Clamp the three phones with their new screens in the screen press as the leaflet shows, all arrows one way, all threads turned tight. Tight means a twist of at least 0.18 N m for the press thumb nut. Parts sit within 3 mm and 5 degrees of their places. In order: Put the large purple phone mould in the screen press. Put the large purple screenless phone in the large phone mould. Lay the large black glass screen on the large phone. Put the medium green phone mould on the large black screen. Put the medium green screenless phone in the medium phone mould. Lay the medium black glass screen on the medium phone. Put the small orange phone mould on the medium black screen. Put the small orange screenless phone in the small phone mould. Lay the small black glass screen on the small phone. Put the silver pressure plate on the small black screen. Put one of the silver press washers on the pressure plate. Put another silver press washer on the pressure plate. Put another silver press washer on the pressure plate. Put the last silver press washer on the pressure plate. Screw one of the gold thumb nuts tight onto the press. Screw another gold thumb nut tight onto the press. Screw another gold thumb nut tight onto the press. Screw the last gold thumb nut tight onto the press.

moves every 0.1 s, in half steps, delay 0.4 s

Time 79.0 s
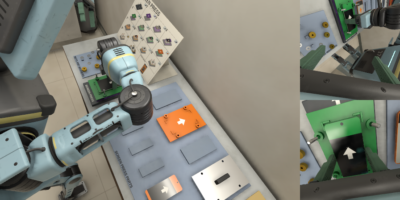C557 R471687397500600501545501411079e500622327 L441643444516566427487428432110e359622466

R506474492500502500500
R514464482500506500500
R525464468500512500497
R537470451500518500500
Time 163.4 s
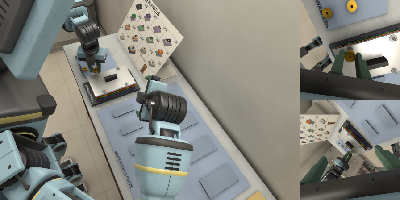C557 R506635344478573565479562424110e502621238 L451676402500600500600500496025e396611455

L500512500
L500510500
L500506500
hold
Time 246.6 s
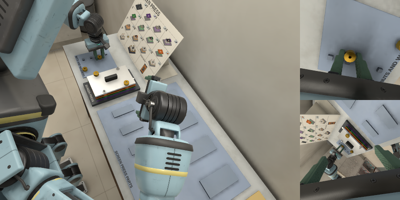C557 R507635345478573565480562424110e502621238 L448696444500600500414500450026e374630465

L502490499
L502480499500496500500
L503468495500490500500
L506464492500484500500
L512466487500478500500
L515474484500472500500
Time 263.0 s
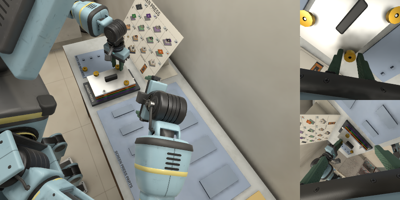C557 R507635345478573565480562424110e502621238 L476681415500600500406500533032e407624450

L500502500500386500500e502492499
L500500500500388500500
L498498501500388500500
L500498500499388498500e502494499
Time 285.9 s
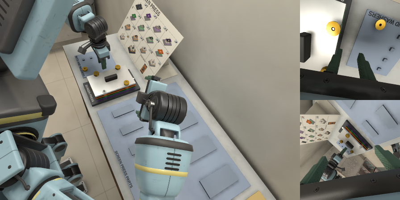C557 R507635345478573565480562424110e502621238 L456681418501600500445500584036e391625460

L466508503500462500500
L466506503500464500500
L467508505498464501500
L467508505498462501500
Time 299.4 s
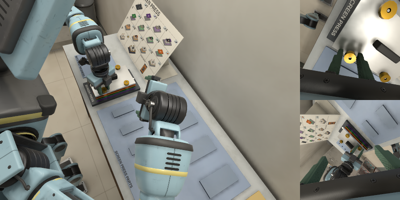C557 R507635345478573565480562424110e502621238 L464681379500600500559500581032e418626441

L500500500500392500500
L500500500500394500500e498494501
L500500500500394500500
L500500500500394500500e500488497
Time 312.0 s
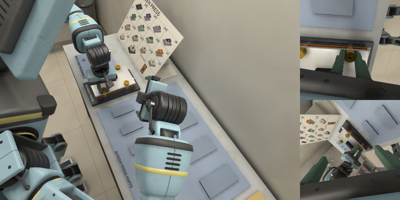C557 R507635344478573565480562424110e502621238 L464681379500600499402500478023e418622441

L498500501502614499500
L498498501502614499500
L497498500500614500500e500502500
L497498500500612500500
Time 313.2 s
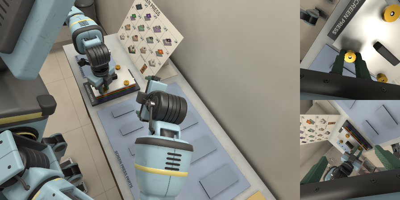C557 R507635344478573565480562424110e502621238 L464681379500600500565500576023e418625441

L498498501500498500510
L498498501500498500509
hold
hold
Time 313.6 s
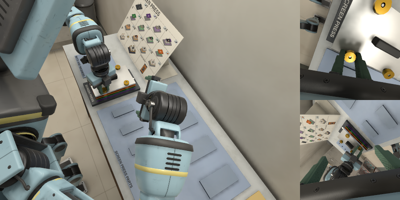C557 R507635344478573565480562424110e502621238 L464681379500600499573500569023e418626441

L502500499500474500500
L500500500500430500500e500494500
L500500500500400500500
L500500500500390500500e498490501
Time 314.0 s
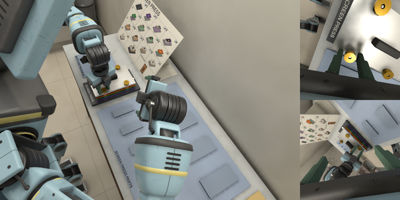C557 R506635345478573565480562424110e502621238 L464681379500600499572500569032e418626441

L500500500500386500500
L500500500498386501500
L499500498498388501500e498496501
L500500500500388500500
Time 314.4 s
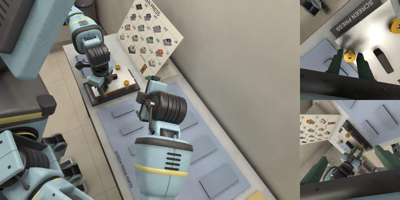C557 R507635345478573565480562424110e502621238 L464681379501600500517500599032e418625441

L500500500500386500500e502488496
L500500500498386501500
L500500500498386501500
L500502500500386500500e500494500
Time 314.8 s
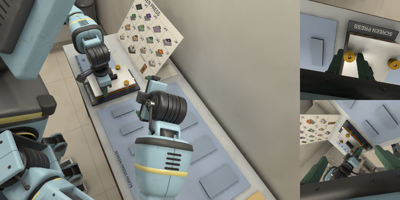C557 R507635345479573565480562424110e502621238 L464681379500600500447500585032e418624441

L500500500500388500500
L500498500500388500500e500486497
L500498500498388501500
L500500500498386501500
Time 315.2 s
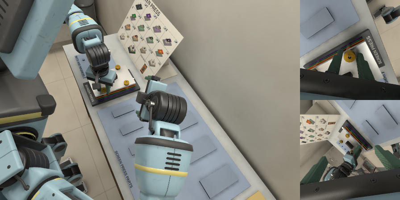C557 R507635345478573565480562424110e502620238 L464681379500600499401500516032e418623441

L500504500498386501500e498494501
L500500500500386500500
L500498500500388500500
L500498500500388500500e500486497
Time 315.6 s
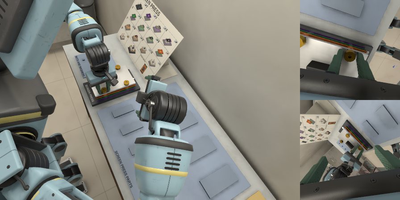C557 R506635345478573565480562424110e502620238 L464681379500600499429500430032e417621441

L500500500498386501500
L500500500498388501500
L500500500500386500500e500488497
L500500500500386500500
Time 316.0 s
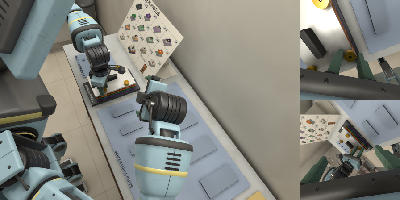C557 R507635344479573565480562424110e502621238 L464681379500600500494500400032e417619441

L500500500500388500500
L500502500500388500500e500488500
L500500500500412500500
L500500500499456498500
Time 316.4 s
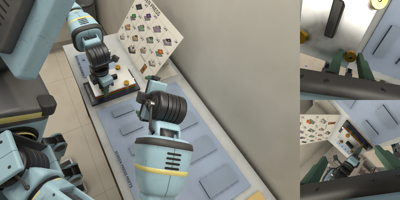C557 R507634345479573565480562424110e502621238 L464681379500600500570500429032e417617440

hold
L500500500
L500500500500500500494
hold
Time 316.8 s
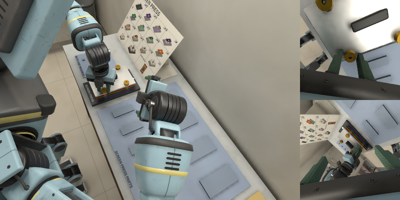C557 R507635344478573565480562424110e502620238 L464681379500600500600500492032e417614440

L500500500500500500494
hold
L499500498500502500494
hold
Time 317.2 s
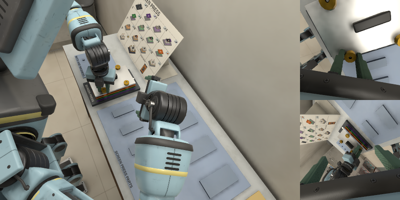C557 R507635345478573565480562424110e502620238 L464681379501600500600499492026e417614440

L499500498501526502500
L499500498501568502500e501506502
L499500498500600500500
L499500498500612500500e500510503
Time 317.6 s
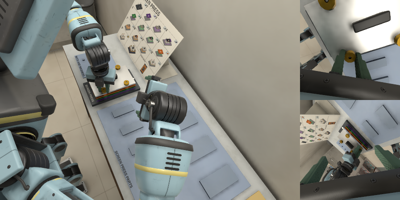C557 R507635345478573565480562424110e502620238 L464681379501600500600499492023e417615440

L497500500500616500500
L497498500500614500500
L497498500500614500500e502506499
L497498500502614499500
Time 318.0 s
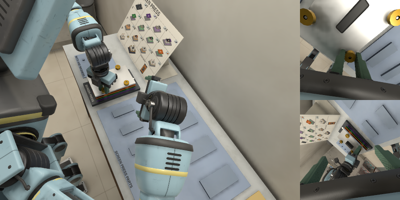C557 R507635345478573565480562424110e502621238 L464681379501600500575499434023e417616440

L497498500502614499500
L497498500503614500500
L497498500503614500500e503504497
L497498500501614502500
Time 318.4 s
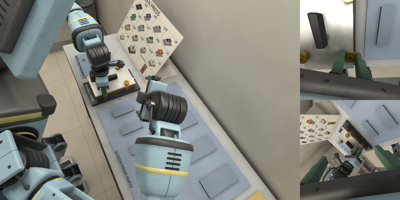C557 R507634345479573565480562424110e502620238 L464681379500600499512499401023e417618440

L498498501500614500500
L498498501502614499500e498506504
L498498501502614499500
L498498501502614499500e502504499
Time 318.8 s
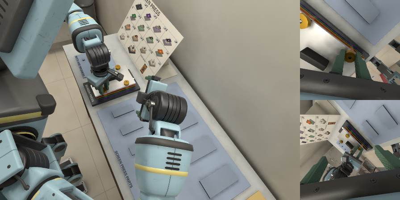C557 R507635345478573565480562424110e502620238 L464681379500600500434500425023e418620441

L498498501502612499500
L498498501502612499500
L498498501502614499500e500502500
L498498501502614499500
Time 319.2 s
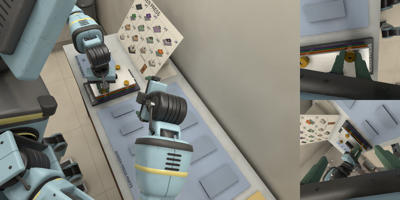C557 R507634344479573565479562424110e502621238 L464681379500600499400500509023e418623441

L498498501502614499500
L498498501502612499500e500502500
L500498500500612500500
L500498500500614500500
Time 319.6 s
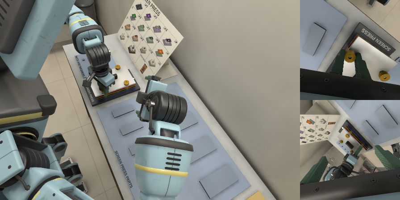C557 R507635345478573565480562424110e502621238 L464681379500600500440500580023e418624441

L500498500502614499500e500502500
L500498500502612499500
L500498500500588500500
L500498500500544500500
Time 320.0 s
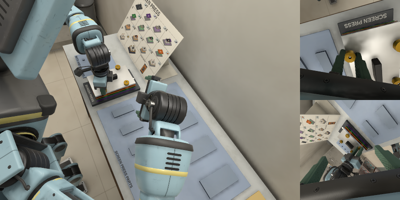C557 R507635345478573565480562424110e502621238 L464681379500600500509500600023e418625441

hold
hold
L500498500500500500510
L500498500500500500509
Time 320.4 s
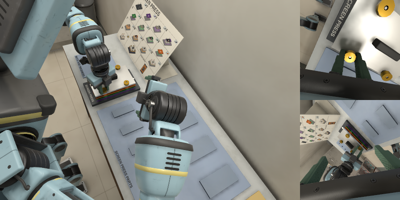C557 R507635345478573565480562424110e502621238 L464681379500600500571500570023e418626441

hold
hold
L500500500500492500500
L500500500500456500500
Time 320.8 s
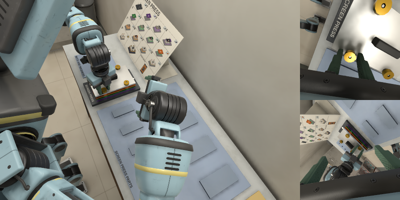C557 R507635345478573565480562424110e502621238 L464681379500600500572500569033e418626441

L500500500500418500500e500492500
L500500500500398500500
L500500500500394500500
L499500498500394500500e498494501
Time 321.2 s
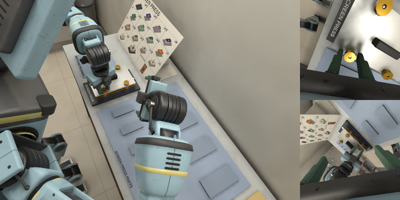C557 R507635345478573565480562424110e502621238 L464681379500600500562500578032e418626441

L497500500498394501500
L500500500498394501500e498492501
L500500500500394500500
L500500500500394500500
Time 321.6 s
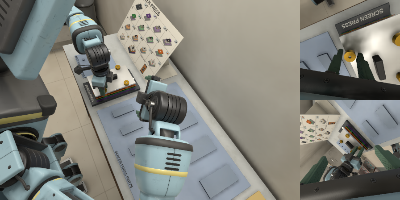C557 R507635344479573565480562424110e502621238 L464681379500600500500500600032e418625441

L500500500500394500500e500490497
L500500500498394501500
L500500500500394500500
L500502500500394500500e500494500
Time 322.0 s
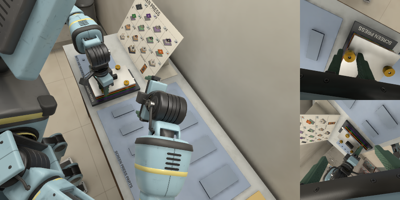C557 R507635344478573565480562424110e502621238 L464681379500600500423500564032e418624441

L500498500500394500500
L500498500498394501500
L500500500498394501500e500488497
L500502500500394500500
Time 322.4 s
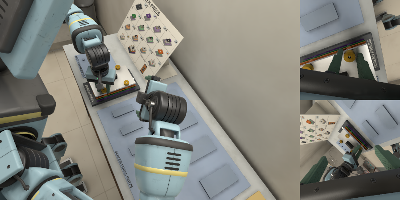C557 R507635345478573565480562424110e502621238 L464681379500600500400500490032e418622441

L500500500500394500500
L500500500498394501500
L500498500498394501500e500488497
L500500500500394500500
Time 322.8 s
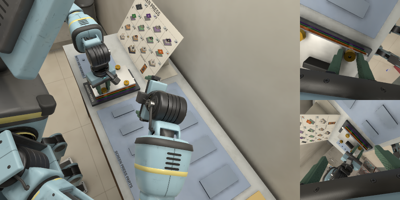C557 R506634345479573565480562424110e502620238 L464681379500600500429500429032e418621441

L500500500500394500500
L500502500500394500500e498494501
L500500500500394500500
L500500500500394500500e500486497
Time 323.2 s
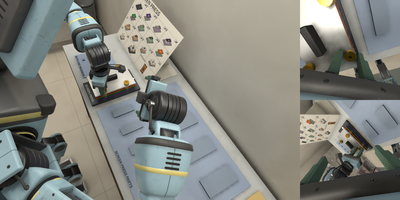C557 R507634345479573565480562424110e502620238 L464681379500600500510500401032e417618440

L500498500499394498500
L500500500500394500500
L500500500498402501500e499490498
L500500500500438500500
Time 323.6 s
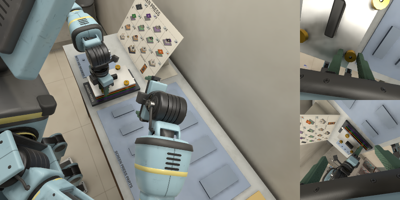C557 R507635345479573565480562424110e502621238 L464681379500600500577500437032e417616440

L500500500500476500500
hold
L500500500500500500494
hold
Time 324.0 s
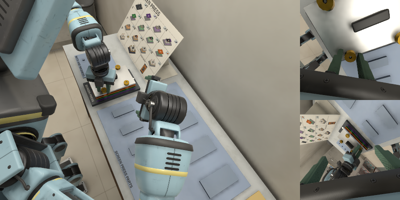C557 R507635345478573565480562424110e502621238 L464681379500600500600500495032e417615440

L500500500500500500494
L500500500500500500494
L499500498500500500494
hold
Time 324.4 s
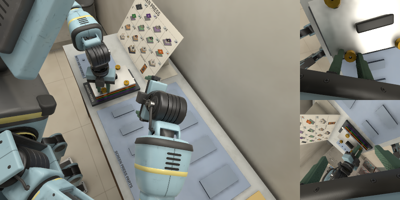C557 R507635345478573565480562424110e502621238 L464681379500600500600500499026e417614439

L499500498500508500500
L499500498500544500500
L499500498500584500500e500508503
L499500498500602500500
L499500498500606500500
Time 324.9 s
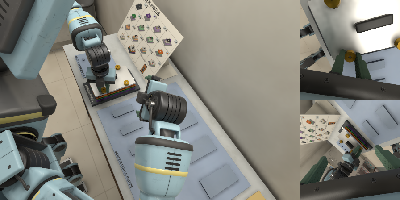C557 R507635345478573565480562424110e502621238 L464681379500600500600500499023e417614439

L497500500500608500500e498508504
L497500500500608500500
L497500500502608499500
L497500500502606499500e498510504
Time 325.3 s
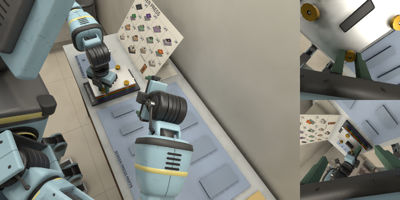C557 R507635345478573565480562424110e502621238 L464681379500600500582500443023e417617440

L497500500500606500500
L497498500500608500500e502504499
L498498501500606500500
L498498501500606500500
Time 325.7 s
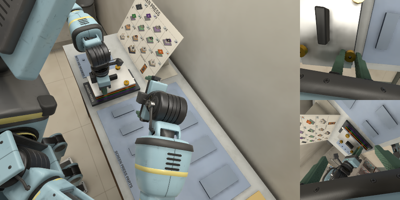C557 R507635345478573565479562424110e502621238 L464681379501600500518500402023e417619440

L498498501502606499500
L498498501502606499500e500502500
L498498501502606499500
L498498501502608499500
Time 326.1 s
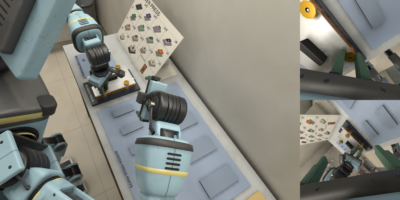C557 R507635344478573565479562424110e502621238 L464681379500600499444500417023e417621441

L498498501502608499500e502504499
L498498501502606499500
L498498501502606499500
L498498501502606499500e500502500
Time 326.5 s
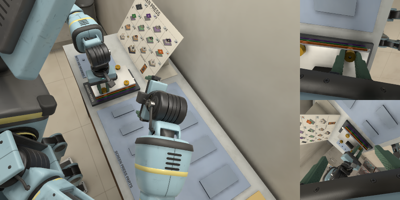C557 R507635345478573565480562424110e502621238 L464681379500600499404500471023e418622441

L498498501502606499500
L498498501502606499500
L498498501502606499500e500502500
L498498501500604500500
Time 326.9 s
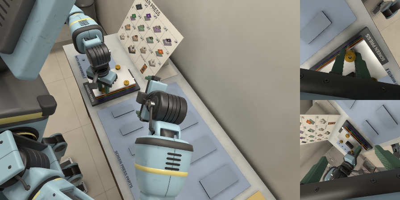C557 R507635345478573565480562424110e502621238 L464681379500600499412500547023e418624441

L498498501500596500500
L500498500500586500500
L500498500500574500500e500498500
L500498500502564499500
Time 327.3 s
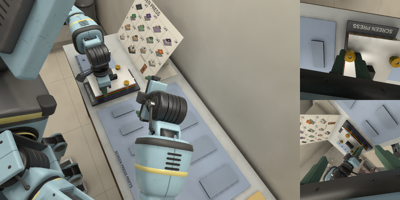C557 R507635345478573565480562424110e502621238 L464681379500600500470500596023e418624441

L500498500502554499500
L498498501500542500500
L500498500500524500500
L500498500500510500500
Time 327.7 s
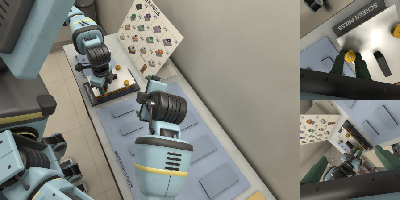C557 R507635345478573565480562424110e502621238 L464681379500600500533500595023e418625441

hold
hold
L500498500500502500512
hold
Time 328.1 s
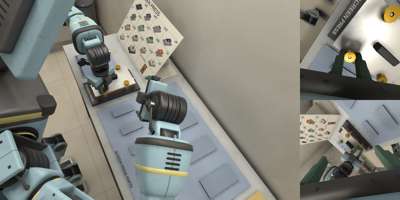C557 R507635345478573565480562424110e502621238 L464681379500600500559500581024e418626441

hold
hold
L500500500
L500492500
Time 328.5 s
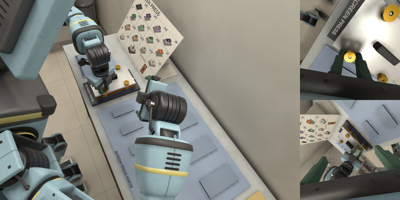C557 R507635345478573565480562424110e502621238 L464681379500600500559500580033e418626441

L498480501
L495464507500496500500
L492454515500490500540
L488454529500484500540
L482462540500480500540e467472526
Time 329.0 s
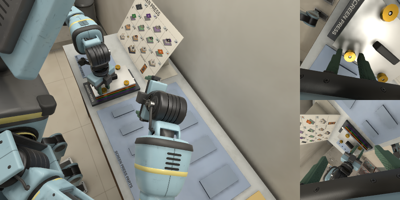C557 R507635345478573565480562424110e502621238 L464679379500600500560500580036e418625441

L477474552500474500540
L473480561500468500540
L472484565498464501531
L470486566498464501500
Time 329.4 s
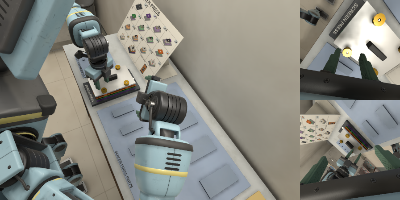C557 R507635344478573565480562424110e502621238 L462670383500600500553500585058e413619445

L470488566500464500500
L470488566500464500500e440490532
L469488567501464502500
L470486569501464502500
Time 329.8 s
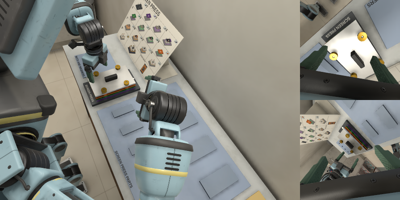C557 R507635345478573565480562424110e502621238 L456666396500600499531501595110e401618453

L472488568500466500500
L470486566500466500500
L470488563500466500500
L474488558500468500500e451496511
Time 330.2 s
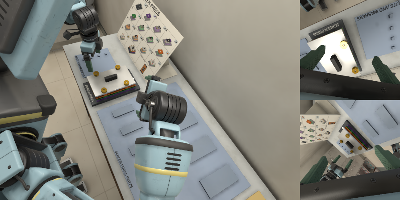C557 R506635344478573565480562424110e502621238 L449663411500600500504500600110e388617460

L482492543500478500500e466496506
L488496526501486502500e477494504
L495498512e493498501
L500498506500498500500
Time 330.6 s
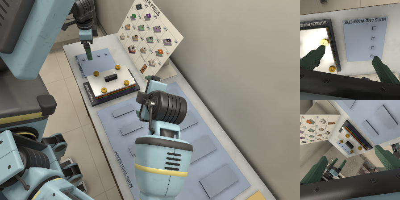C557 R506635345478573565480562424110e502621238 L444661423501600499482501598110e378618463

L500502500
hold
hold
hold
